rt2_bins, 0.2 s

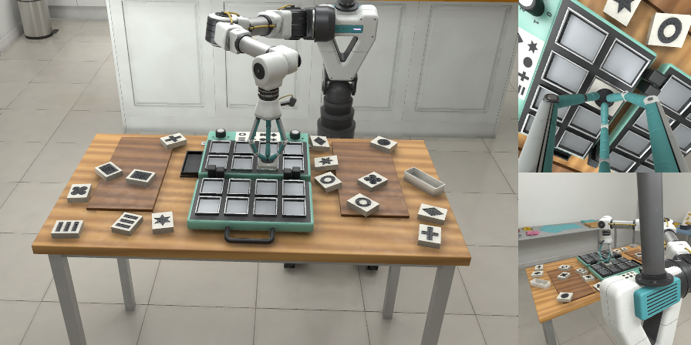R 711 -275 69, -1 0 -100, 100 0 -1, 13, tips 0 -18 196, 9 5 194, -9 5 195. Base. Camera 2241 -232 976, -85 -4 -53, -5 100 0

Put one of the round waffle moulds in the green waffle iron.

0 128 128 130 129 128 128 177 128 121 130 136 133 130 120 133 130 128 128 128
